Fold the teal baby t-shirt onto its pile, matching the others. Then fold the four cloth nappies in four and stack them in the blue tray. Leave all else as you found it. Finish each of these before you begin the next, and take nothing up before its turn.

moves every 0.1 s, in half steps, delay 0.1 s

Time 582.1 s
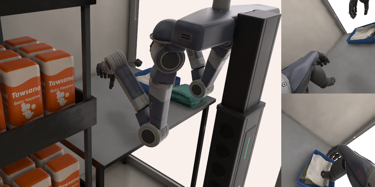C525 R529633642487598514431481569053t515513625i521581625m504581626r487581622l472584609e582656597 L472642571490594531529533410054t515487624i521419626m504419626r487418622l472416609e521660500

R512482463505500507500t500497500i500503500m500503500r500503500l501503500 L490488475502488500500t500503500i500497500m500497500l500498500
R512482463506500505500t500494500i500506500m500506500r501506500 L491490473502488500500t500506500i500495500m500495500r500495500l501498500
R513484465506498505500l500502500 L492490475502488500500t500504500l501499500
R510490479i500503500l500503499 L495494485
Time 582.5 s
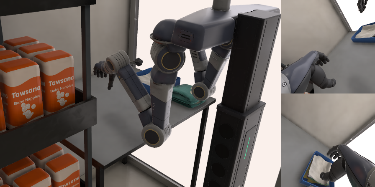C525 R531629634482597519432474568064t515507625i521586626m504586626r487587622l473589609e584657594 L470640566487594532537534414064t515492624i521414626m504414626r487413622l472412609e524661500

L501498494l500498499
Rl500502499
R500500500
Ll499497499
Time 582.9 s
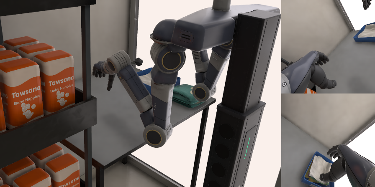C525 R533628632481596520432472567070t515504625i521589626m504589626r488590622l473591609e585657593 L469639564486594532540535415069t515495624i521411626m504411626r487411622l473412609e524661500

hold
hold
hold
hold
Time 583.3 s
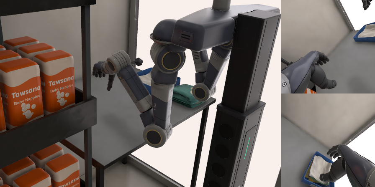C525 R532628631481596520432473568070t515504625i521589626m504589626r488590622l473588610e585657593 L469639564486594532540535415069t515496624i521411626m504411626r487411622l473411609e524661500

hold
hold
hold
hold
